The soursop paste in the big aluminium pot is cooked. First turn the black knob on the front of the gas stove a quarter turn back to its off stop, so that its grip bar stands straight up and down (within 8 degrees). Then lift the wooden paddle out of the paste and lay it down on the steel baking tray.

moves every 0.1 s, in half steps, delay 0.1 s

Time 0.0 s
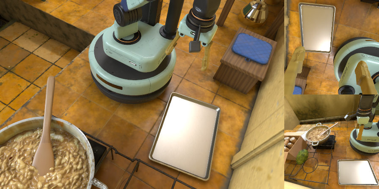C555 R545615363500600500414500551100e520580400

hold
R500506500e500506500
R500518500e500518500
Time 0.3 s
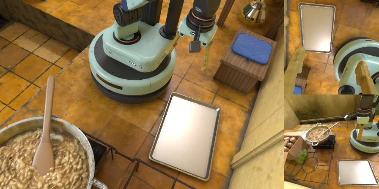C555 R545616363500600500414500551100e520581400

R500534500e499530503
R498548501e496534506
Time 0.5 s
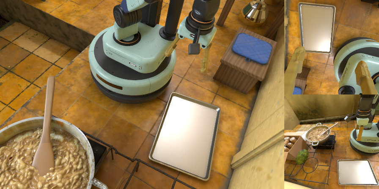C555 R545619363500600500414500551100e519583401

R498552501e495536508
R500546500e497540503
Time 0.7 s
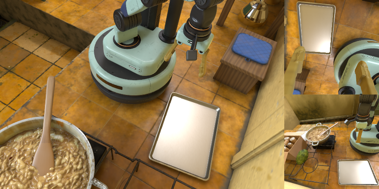C555 R545625363500600500414500551100e519587401

R500540500e500542500
R500534500e503546497
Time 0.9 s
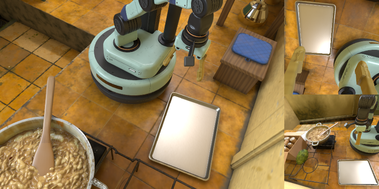C555 R545629363500600500414500551100e519592401

R500520500e505542492
Re504522494
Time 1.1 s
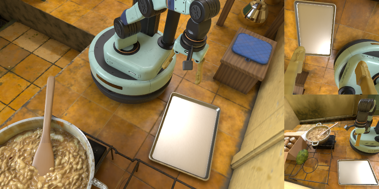C555 R545632363500600500414500551100e519596401

hold
R500500500
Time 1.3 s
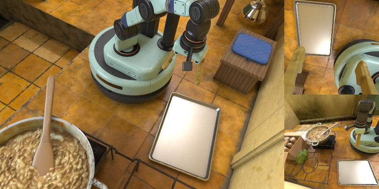C555 R545632363500600500414500551100e520597400

hold
hold
R494520485500494494493
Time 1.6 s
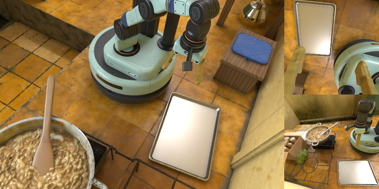C555 R545632363500600500414500551100e520597400

R490544468499486487485
R485570456498478477500
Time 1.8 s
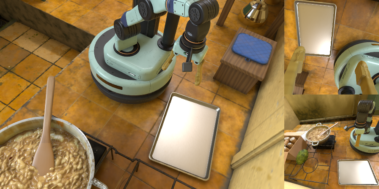C555 R544635361503600500413503549100e517595401

R485590450494470468480
R483606451485468461500
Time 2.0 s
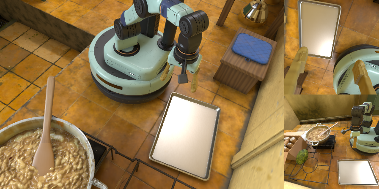C555 R543643356512599500409511540080e513594401

R479614452475472463492
R464612456465482475500
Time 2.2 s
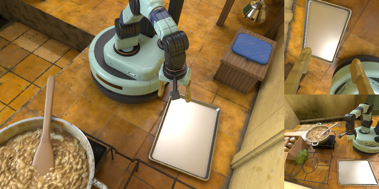C555 R541655351527596497408527528074e508593401

R446608461460490490492
R428604470461492511500
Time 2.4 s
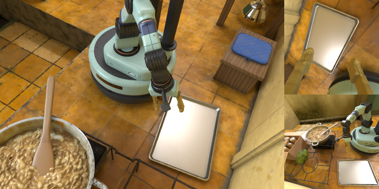C555 R537667347535593487409537519066e506593400

R415602479465492526493
R410600490468488540500
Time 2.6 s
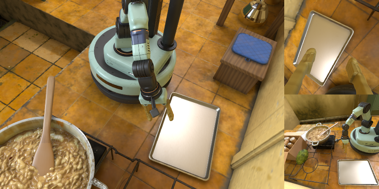C555 R529678344531592475407535512058e504594398

R409594497473484547492
R429570500480484542500
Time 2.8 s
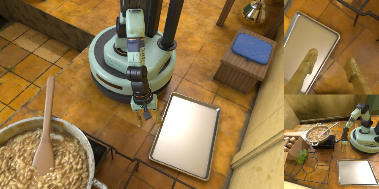C555 R520688343519592467402522504051e504596395

R454546498485486534500
R466536500487486528500
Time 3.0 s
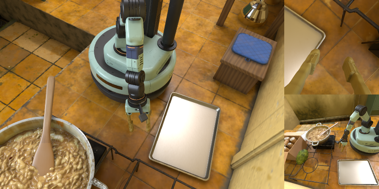C555 R514694342509592462400508497048e505598393

R466536500489488528500
R465536498490488530493
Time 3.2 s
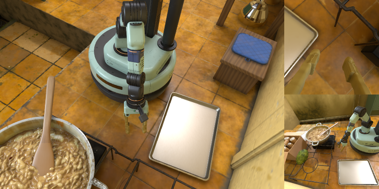C555 R510697342502591458400499492048e506600391

R455540496486484542500
R441546493484480558492
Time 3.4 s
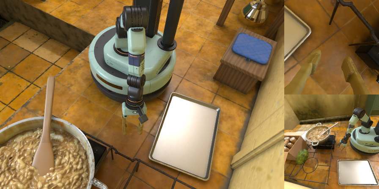C555 R507701342494589454402487487041e507604388

R428542496488486569500
R419534506495498575497
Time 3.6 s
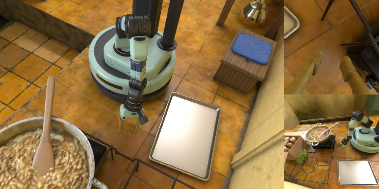C555 R500707341478583449408465482033e511610383

R415524520504506576500
R413520531510512576500
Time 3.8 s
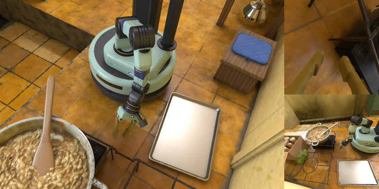C555 R491710342457574448421441482030e515618380

R417518541514514574500
R424518547517514573500
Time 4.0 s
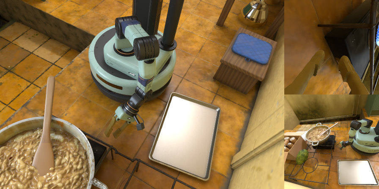C555 R482712345436561453439423482030e518628378

R437516543517510566500
R451514538513506557500
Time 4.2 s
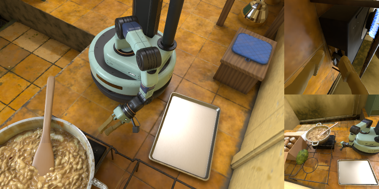C555 R474714350421546460459411479030e520638377

R464512529510502543500
R476508520507498529500
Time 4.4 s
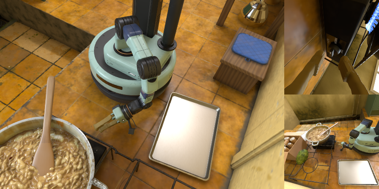C555 R470715354413531462477406475030e520647378

R487504511504498516500
R495502504502500506500
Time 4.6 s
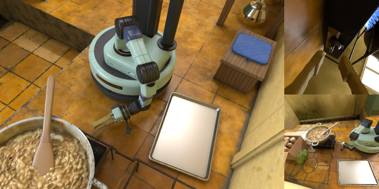C555 R467716356411524462486405473030e520651379

hold
hold
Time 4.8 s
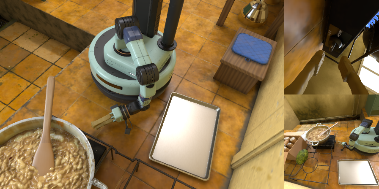C555 R467716356410523463487405472030e520651379

hold
R481506490498500501490
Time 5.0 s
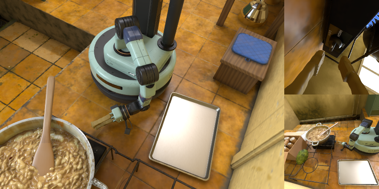C555 R467716356410523463487405472030e520651379

R463510482
R457512482
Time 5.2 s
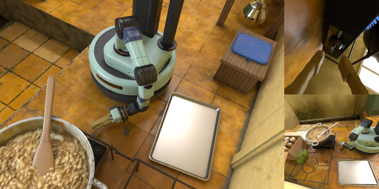C555 R463717354410522463487405473030e516653378

R461512483
R469510486498500501500
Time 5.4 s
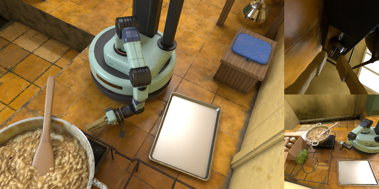C555 R459718352410522463487405473020e512654377

R479506491
R490502495
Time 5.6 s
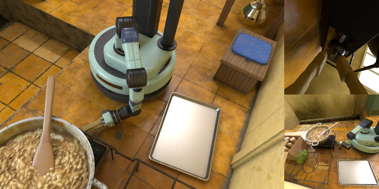C555 R457719351410522463488404474020e509655377

hold
R497502499
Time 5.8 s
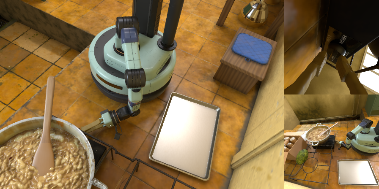C555 R456719351410521463488404474020e509655377

hold
R497500499501500497487
hold
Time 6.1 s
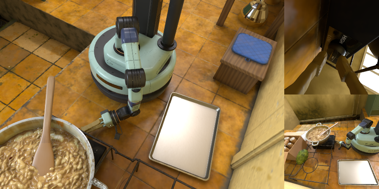C555 R456719351410522463488404474020e509655376

R497500499500500500500
hold
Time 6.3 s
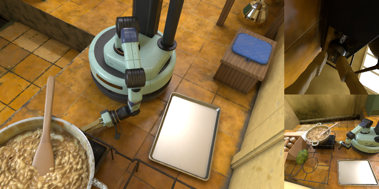C555 R456719351410522462487404474020e509655376

hold
hold
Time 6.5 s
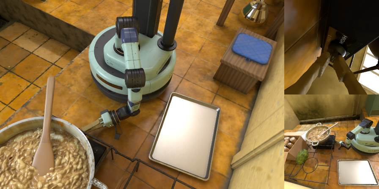C555 R456719351410522462487404474009e509655376

R499500498
R499500498500500500497
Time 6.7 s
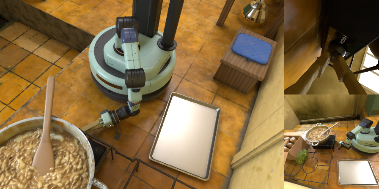C555 R456719351410522463488404474009e509655376

R499500498500500494500
R499500498498498484500
